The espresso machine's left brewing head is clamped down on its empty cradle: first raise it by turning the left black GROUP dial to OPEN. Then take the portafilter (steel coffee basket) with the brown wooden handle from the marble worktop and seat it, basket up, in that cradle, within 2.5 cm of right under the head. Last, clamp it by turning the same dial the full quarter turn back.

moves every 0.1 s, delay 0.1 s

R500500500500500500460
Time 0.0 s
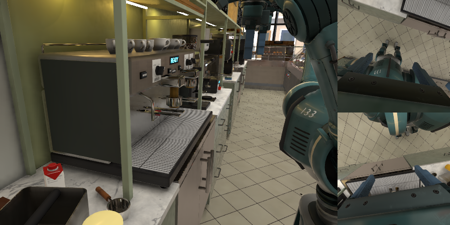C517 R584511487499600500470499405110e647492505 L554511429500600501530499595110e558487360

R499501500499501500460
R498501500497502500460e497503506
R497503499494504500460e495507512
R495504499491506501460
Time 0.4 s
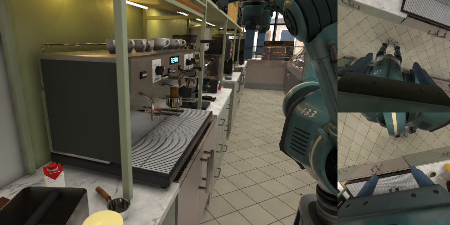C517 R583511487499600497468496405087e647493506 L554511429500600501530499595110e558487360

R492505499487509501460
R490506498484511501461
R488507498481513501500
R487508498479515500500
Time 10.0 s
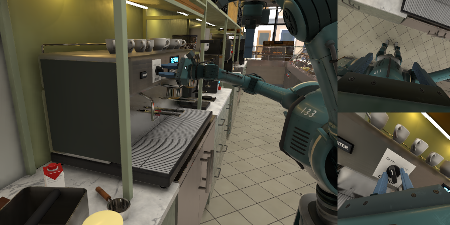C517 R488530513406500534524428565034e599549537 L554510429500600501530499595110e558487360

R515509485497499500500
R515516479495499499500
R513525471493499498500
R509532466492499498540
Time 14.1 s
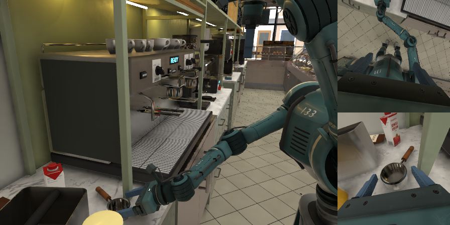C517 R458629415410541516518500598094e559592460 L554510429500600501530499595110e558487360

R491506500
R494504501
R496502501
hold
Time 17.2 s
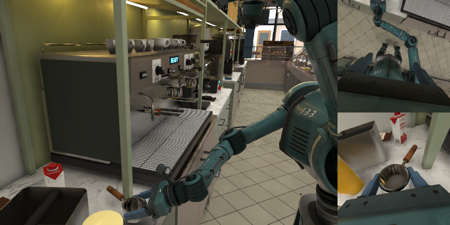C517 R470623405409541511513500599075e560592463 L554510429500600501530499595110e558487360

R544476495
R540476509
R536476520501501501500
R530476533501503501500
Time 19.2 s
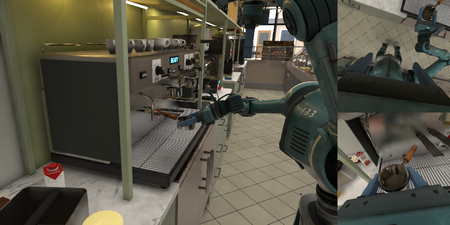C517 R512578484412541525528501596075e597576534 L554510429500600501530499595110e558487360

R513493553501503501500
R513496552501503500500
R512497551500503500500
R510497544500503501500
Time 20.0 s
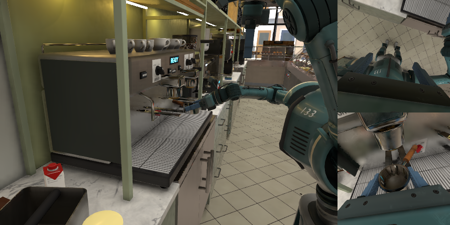C517 R520575524414540530533500594075e634562543 L554510429500600501530499595110e558487360

hold
hold
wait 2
R497499501
R492499503
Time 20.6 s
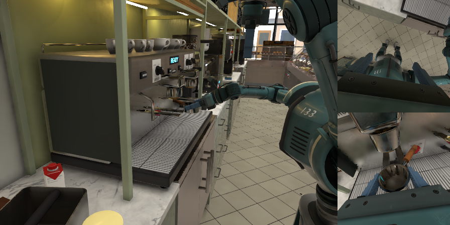C517 R520575526414540531534500594075e634562543 L554510429500600501530499595110e558487360

R486499505
R481500507 L500500500
R476500508500500501500
R475500509
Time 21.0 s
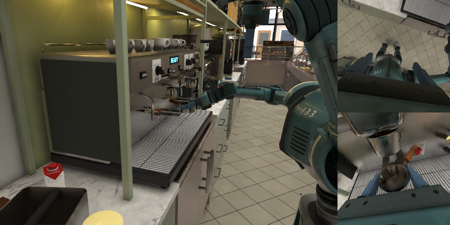C517 R514575528414541531534500594075e629564543 L554510429500600501530499595110e558487360

R476500509
R479501507
R484503505
R490504504
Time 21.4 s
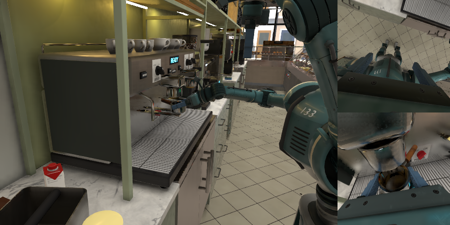C517 R504576532414540531534500594075e621568542 L554510429500600501530499595110e558487360

R495504502
R498504501
R500503500
hold
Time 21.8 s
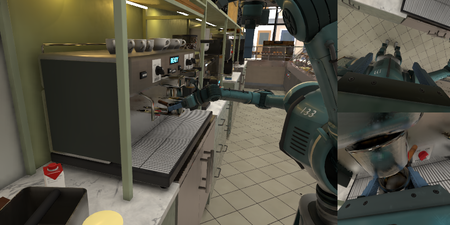C517 R501578533414540531534500594075e618569541 L554510429500600501530499595110e558487360

R500503500
hold
hold
R500499500 L500499500
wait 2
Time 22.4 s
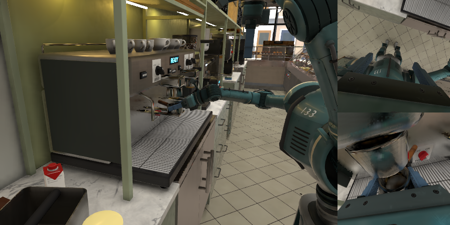C517 R501578533414540531534500594075e618569541 L554510429500600501530499595110e558487360

hold
L500499500
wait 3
R500500500500500500518
hold
hold
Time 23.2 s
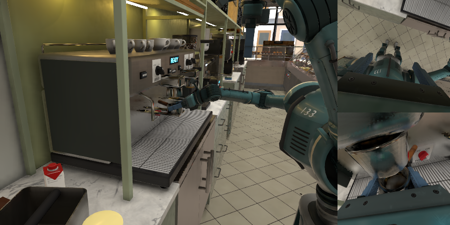C517 R501578533414541531534500594075e618569541 L554510429500600501530499595110e558487360

hold
hold
hold
hold
hold
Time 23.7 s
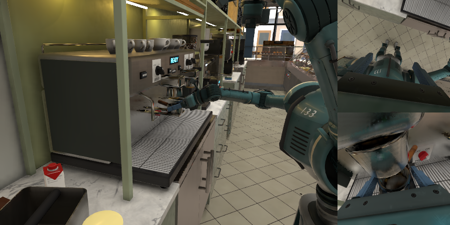C517 R501578533414540531534500594093e618569541 L554510429500600501530499595110e558487360

R501501499
R504502498
R508502497
R514500495
R520497493
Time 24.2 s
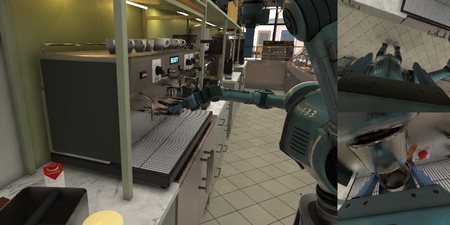C517 R502579532414540531534500594093e620569541 L554510429500600501530499595110e558487360

R524494490501500500500
R525491489502499500460
R519486487506499500460
R511480486509498501460
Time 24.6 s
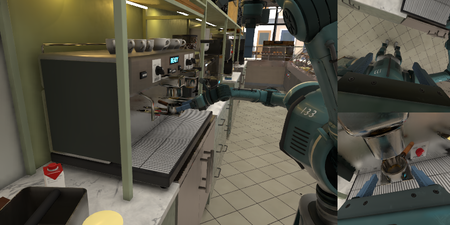C517 R512576528414540531534499594089e627566542 L554510429500600501530499595110e558487360

R503472484513497502460
R499467482516497502463
R496465481518497502500
R495464482518497502500
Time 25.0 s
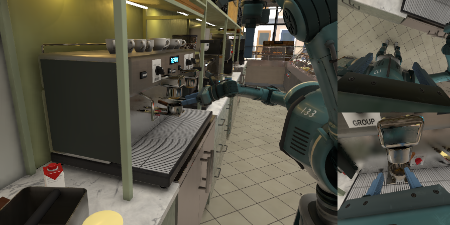C517 R515565521412532535531482594053e625565542 L554510429500600501530499595110e558487360

R495464481518496503500
R496464481518496503500
R496465482518497502500
R494466482517497502500
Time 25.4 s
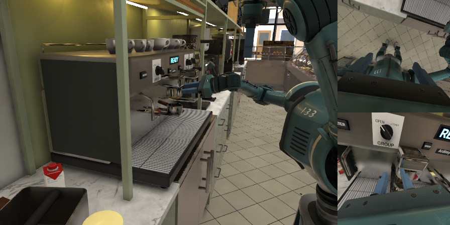C517 R513549513409518537527458587034e615564542 L554510429500600501530499595110e558487360

R489469486516497503500
R483474492514497503500
R475480500513497502500
R470486506511498501500
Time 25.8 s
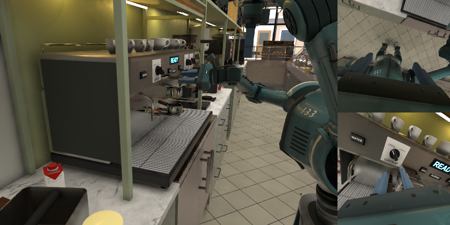C517 R508535507407507536525439575034e605561540 L554510429500600501530499595110e558487360

R468491509508498501500
R471495510505499501500
R476497509503499501500
R482498506502499501500
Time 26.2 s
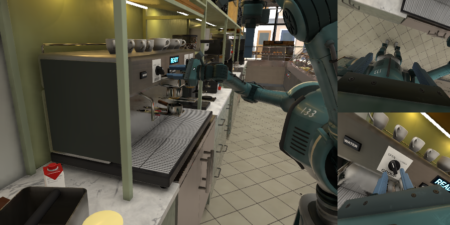C517 R495531511406501535524430568034e599560537 L554510429500600501530499595110e558487360

R486499505
R489500504
R493500503
R496500501
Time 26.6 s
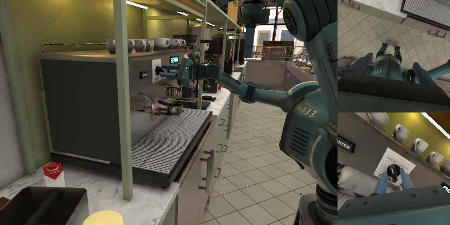C517 R488531513406500534524429566034e596560536 L554510429500600501530499595110e558487360

R498500500
hold
hold
R500500500500500500466
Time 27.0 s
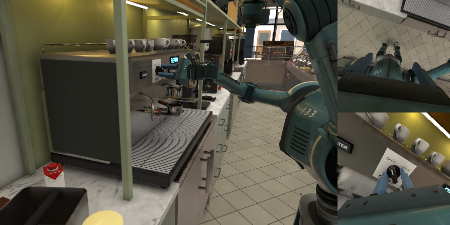C517 R487531513406500534524429566034e595560536 L554510429500600501530499595110e558487360

hold
hold
hold
hold
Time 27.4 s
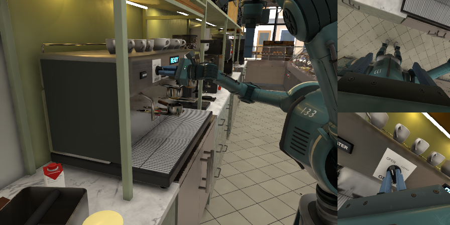C517 R487531513406500534524429566013e595560536 L554510429500600501530499595110e558487360

hold
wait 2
R500500500492500503500
R500500500482500506500
R500500500473500509500
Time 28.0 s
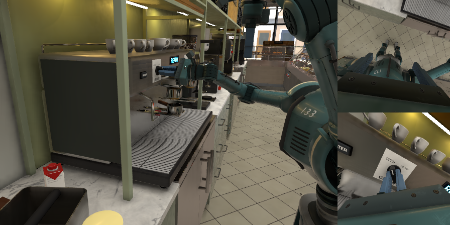C517 R487531513406500534526436572013e595561535 L554510429500600501530499595110e558487360

R500499500466500512500
R500499499460500514500
R500499499456500516500
R500499498455500516500
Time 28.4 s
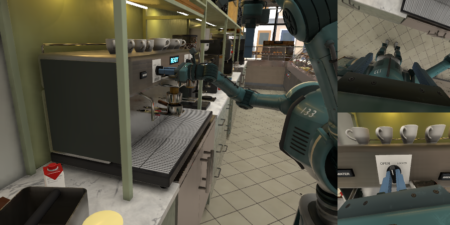C517 R487531514406500534534487593013e593567534 L554510429500600501530499595110e558487360

R500499498455500516500
R500499498459500514500
R500498497464500513500
R499498497471499510500
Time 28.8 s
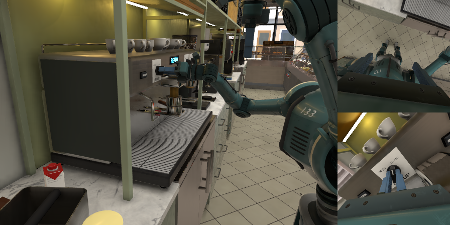C517 R487531514406500534529552580013e589576529 L554510429500600501530499595110e558487360

R499498497480499507500
R499498497490499504500
hold
R499498497497499501500
